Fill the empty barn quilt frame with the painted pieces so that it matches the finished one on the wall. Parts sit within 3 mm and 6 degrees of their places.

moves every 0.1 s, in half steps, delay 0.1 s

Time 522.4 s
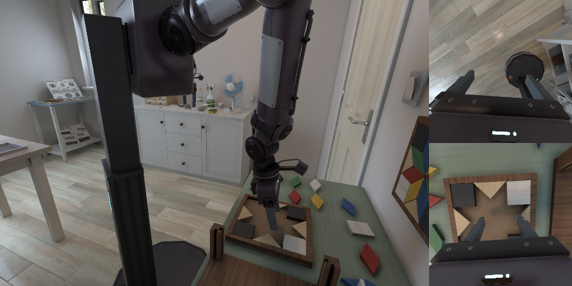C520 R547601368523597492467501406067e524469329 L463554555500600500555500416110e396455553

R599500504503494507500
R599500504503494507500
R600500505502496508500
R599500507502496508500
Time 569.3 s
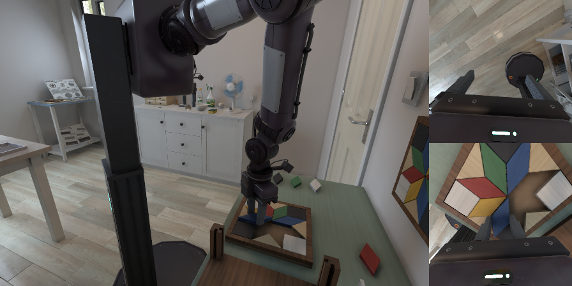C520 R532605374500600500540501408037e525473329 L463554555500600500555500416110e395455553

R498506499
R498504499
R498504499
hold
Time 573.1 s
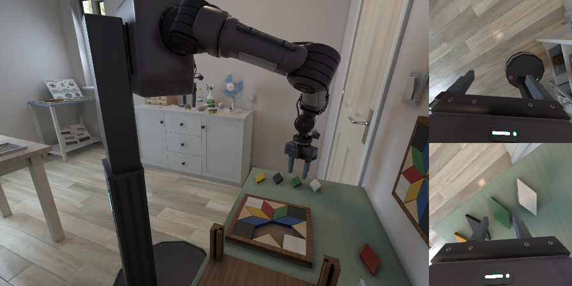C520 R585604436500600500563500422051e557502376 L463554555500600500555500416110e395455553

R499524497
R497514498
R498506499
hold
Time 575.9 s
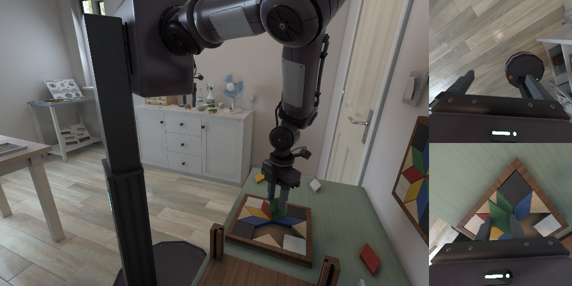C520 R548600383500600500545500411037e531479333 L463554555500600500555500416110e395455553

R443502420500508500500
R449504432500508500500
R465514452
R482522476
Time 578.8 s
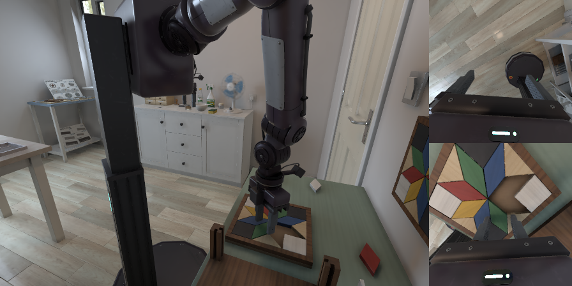C520 R537602364501600501540500408042e521469327 L463554555500600500555500416110e395455553

R591492470506486487500
R600498466507486486500
R602500467510486485500
R601498469509486487500
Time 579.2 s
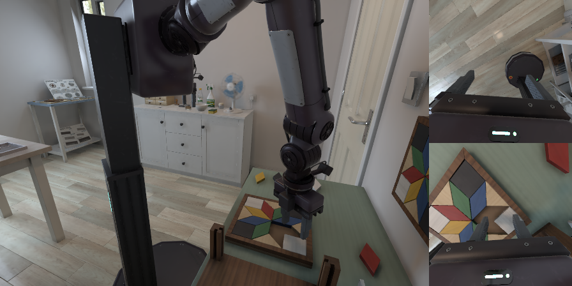C520 R557601358511599506549500413051e519467327 L463554555500600500555500416110e395455553

R601498469507486486500
R599498468508486484500
R596500468510486485500
R592502471509486487500
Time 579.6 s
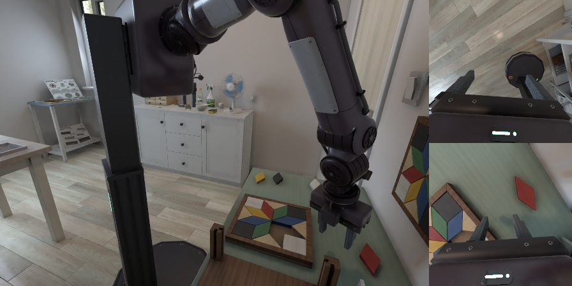C520 R580601351520597515558500419051e523471328 L463554555500600500555500416110e395455553

R580504474508488488500
R559506480506490492500
R535504487503494495500
R513500495
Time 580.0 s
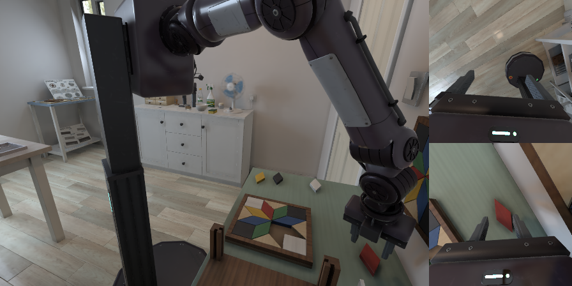C520 R596602346525594522566501424051e528477331 L464554555500600500555500416110e395455553

R500496500499500497500
hold
hold
R498514499
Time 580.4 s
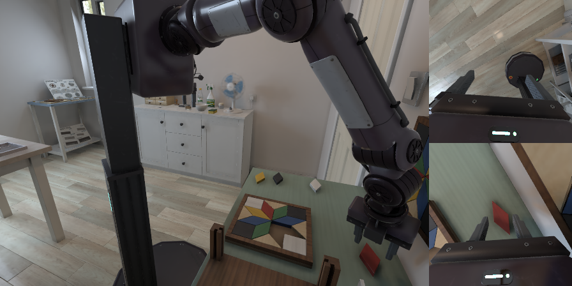C520 R597602346526594523566500425051e529478331 L463554555500600500555500416110e395455553

R498530499
R497532501
R497524501
R497512501
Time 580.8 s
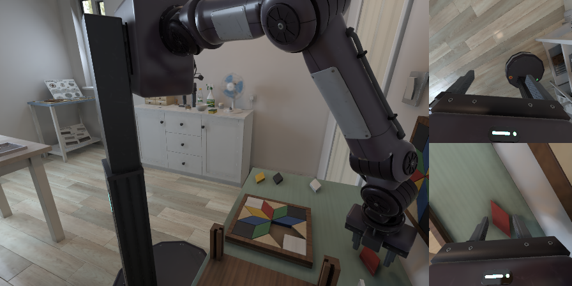C520 R597608346526594523566500425051e531481333 L464554555500600500555500416110e395455553

hold
R497498501
R497498501500498500482
hold
R500498500500500500500
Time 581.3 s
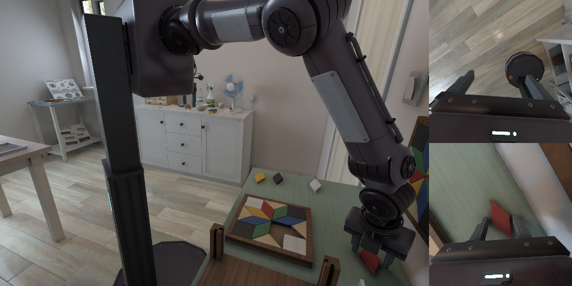C520 R597609346526594523566500425051e532483334 L463554555500600500555500416110e395455553

hold
hold
R497498501
R497494501500500500495
R497474501
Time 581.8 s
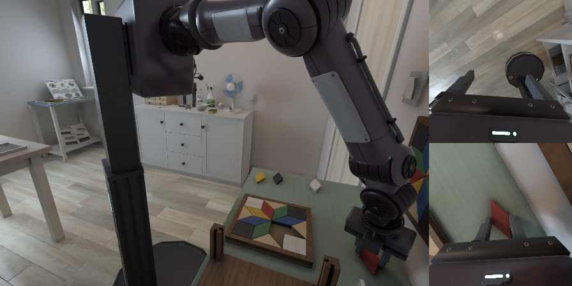C520 R597609346526594523566500425037e532483334 L463554555500600500555500416110e395455553

R493452503500496500500
R467448509500488500500
R436456517500480500500
R414474524500478500500e457458478
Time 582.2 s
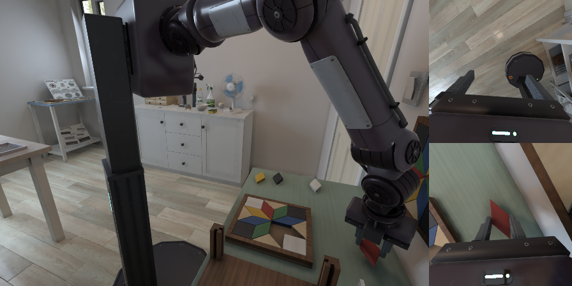C520 R594601347524594524569500428037e528476331 L464554555500600500555500416110e395455553

R402492530500476500500
R398500533500476500500
R398502530500476500500
R398504530502476501500
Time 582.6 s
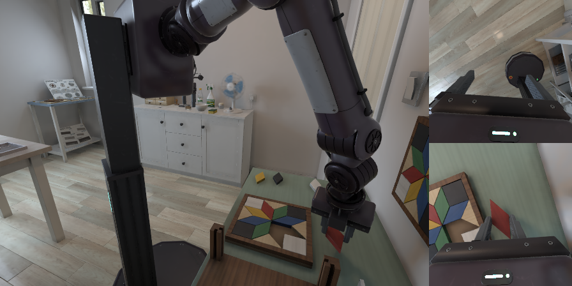C520 R574598353520594527581499441037e520468327 L463553555500600500555500416110e395456553

R398504530502476501500
R404502527500478500500
R413504526500480500500
R441514516500486500500
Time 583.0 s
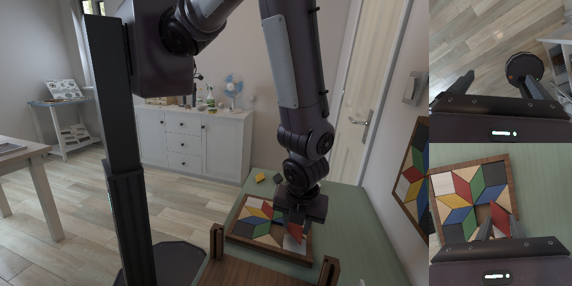C520 R552599359515594530590500457037e517463327 L463554555500600500555500416110e395456553

R470522509
R489518502
hold
hold
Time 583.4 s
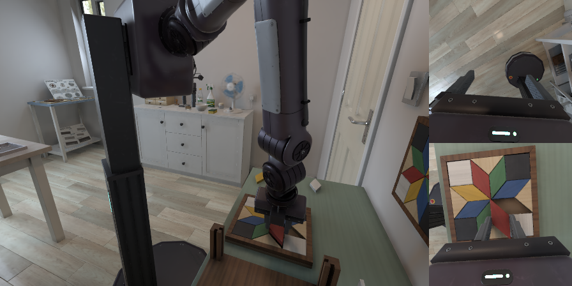C520 R544603362513594531593500462037e518464327 L463554555500600500555500416110e395456553

hold
R497498501503500499500
R498500499
R498504499
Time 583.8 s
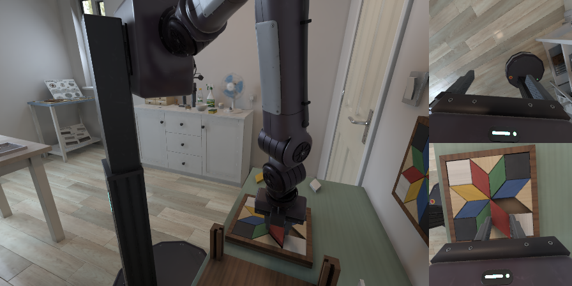C520 R544603362513594532593500462037e518464327 L463554555500600500555500416110e395456553

R498508499500498500500
R498508499
R498504499
R498504499
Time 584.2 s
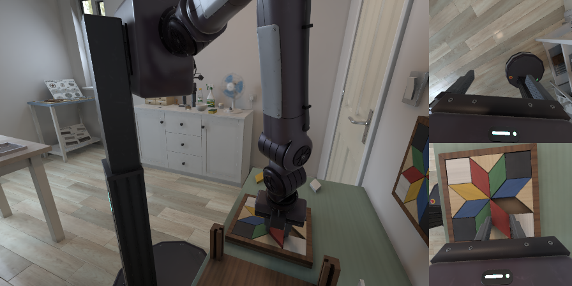C520 R544604361513594533593500463037e519466327 L463554555500600500555500416110e395456553

R498504499
hold
hold
hold
R497498501500500500510
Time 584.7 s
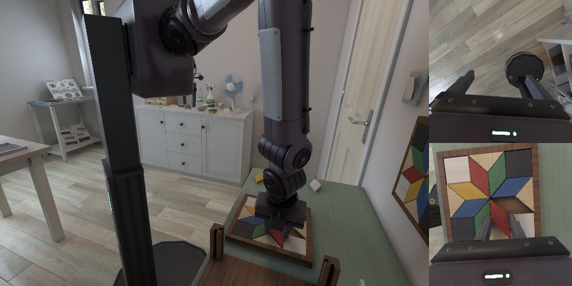C520 R544605361513594532593500463037e520466327 L463554555500600500555500416110e395456553

R497498501500500500505
hold
R498500499
hold
hold
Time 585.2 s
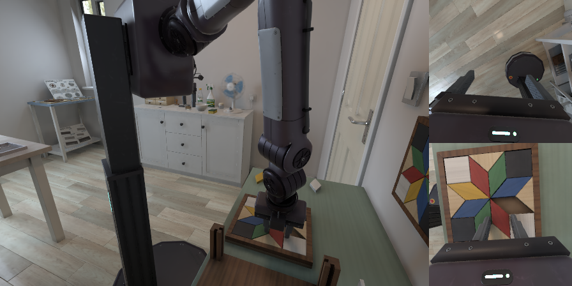C520 R544605361512594532593500463042e520466327 L463554555500600500555500416110e395456553

R498488506
R499472516497498501500
R501470537494496501509
R502482569492492502500
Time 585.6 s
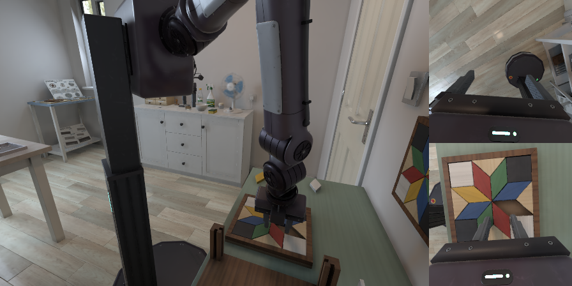C520 R544602364512594531593500464042e518464327 L463554555500600500555500416110e395456553

R503494592491490503500
R505498600489488505500
R505500600488488504500
R504500597488488504500
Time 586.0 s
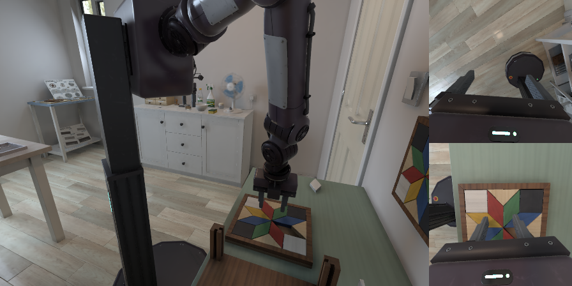C520 R545600384507597525596500471051e522469328 L463554555500600500555500416110e395456553

R504500597488488504500
R506500598487490501500
R505500600487490501500e565576558
R505500600488488504500e569572573
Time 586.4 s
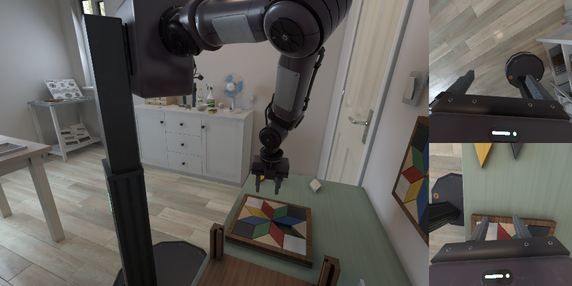C520 R547601406504599516598500479051e533483334 L463554555500600500555500416110e395456553

R506500598489488502500e568566589
R504502597487488501500
R505502595487488501500
R505504593487490501500
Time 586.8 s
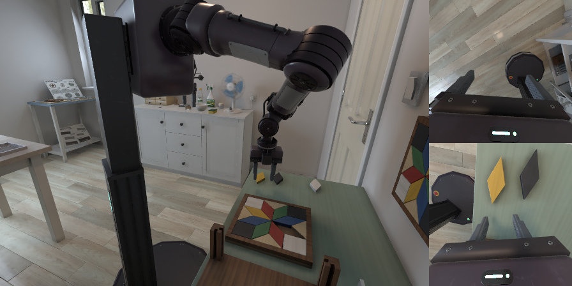C520 R548601428501600507599500489051e547498353 L463554555500600500555500416110e395455553

R504506580490492500500
R503506560493492500500
R501504534
R499500512
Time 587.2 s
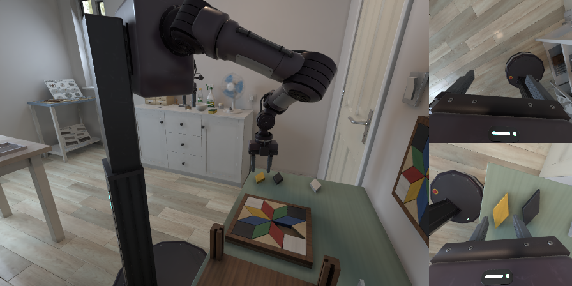C520 R549603444500600500600500495051e554506373 L463554555500600500555500416110e395456553

R499500502500500500500
R499500497
hold
hold
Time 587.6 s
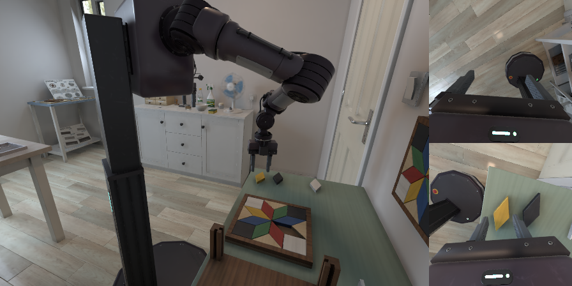C520 R549603445500600500600500495051e555507376 L463554555500600500555500416110e395456553

R501514496
R501530491500498500500
R501532491
R501526496
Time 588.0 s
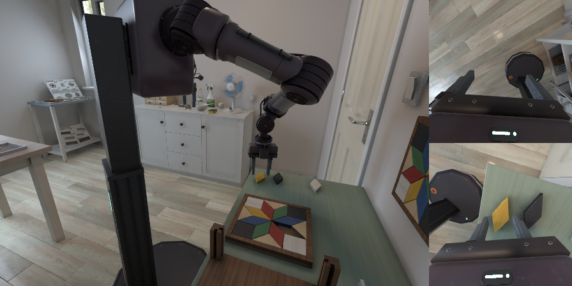C520 R550607444500600499600500496051e554508376 L463554555500600500555500416110e395456553

R499516497
R498506499
hold
hold
R499500497502500501482
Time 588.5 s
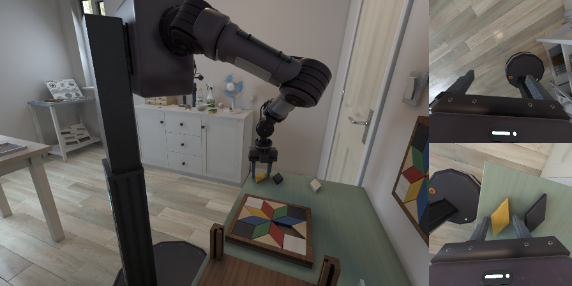C520 R550610444500600499600500496051e554510376 L463554555500600500555500416110e395456553

hold
R499498497
hold
hold
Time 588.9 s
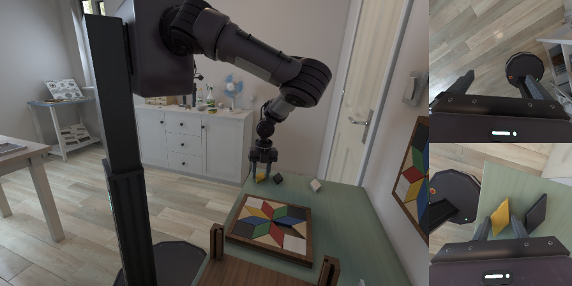C520 R550610444499600500600501496038e554510376 L463554555500600500555500416110e395456553

hold
R498496499500500500495
R498476499500498500500
R499456494500494500500
R501448477500484500500
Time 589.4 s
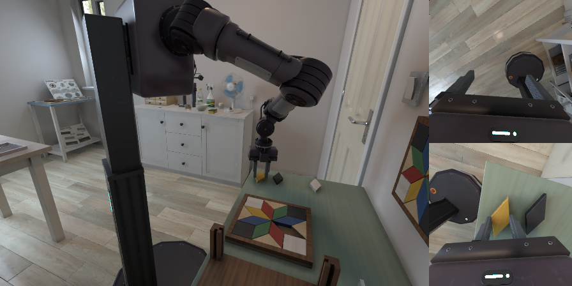C520 R550608444499600500600501497037e554509376 L463554555500600500555500416110e395456553

R501454455500472500500
R500474435500466500500
R501492421500466500500
R502500415500464500500
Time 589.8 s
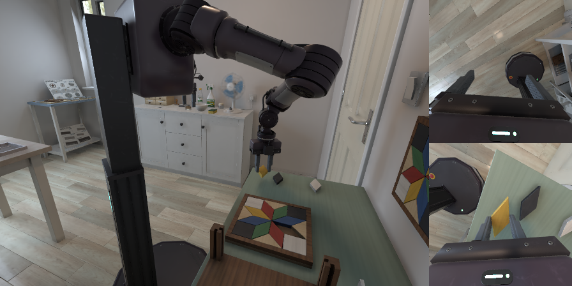C520 R550599435500600500599500515037e553502366 L463554555500600500555500416110e395456553

R504502416500464500500
R501502416500466500500
R501502416500466500500
R503500417500464500500
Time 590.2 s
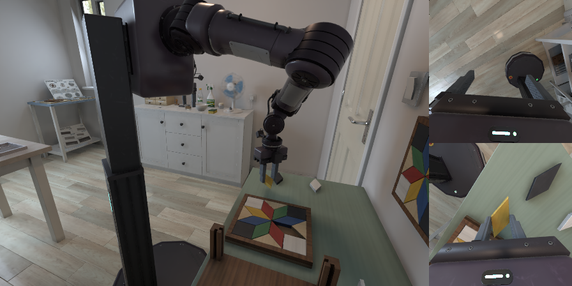C520 R551599417500600500591500541037e547495351 L463554555500600500555500416110e395456553

R501500416500464500500
R501500416500464500500
R501500416501464498500
R503502417501464498500
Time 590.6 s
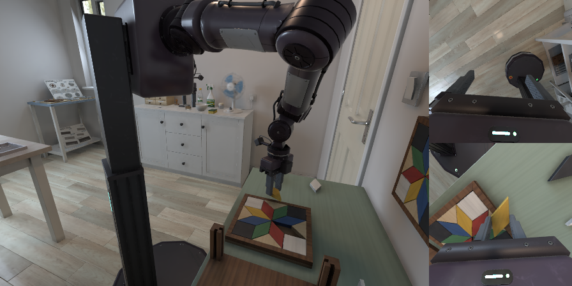C520 R552600399500600499577501564037e538487339 L463554555500600500555500416110e395456553

R503502417500464500500
R501500416500466500500
R502500419500466500500
R502502422500466500500
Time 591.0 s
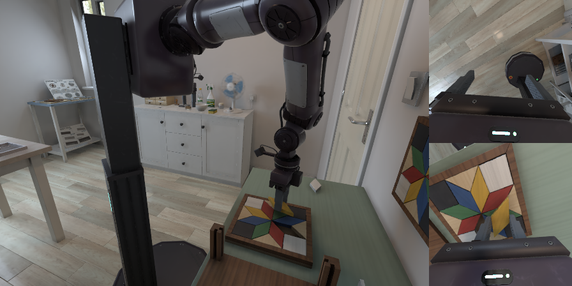C520 R552600380500600500557500582037e529478332 L463554555500600500555500416110e395455553

R502504429500470500500e474482485
R501514452500482500500
R500520478500492500500
R497516491
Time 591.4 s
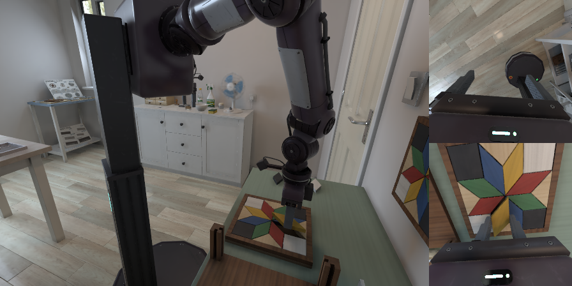C520 R553602366500600500539500592037e524474329 L463554555500600500555500416110e395456553

hold
hold
hold
hold
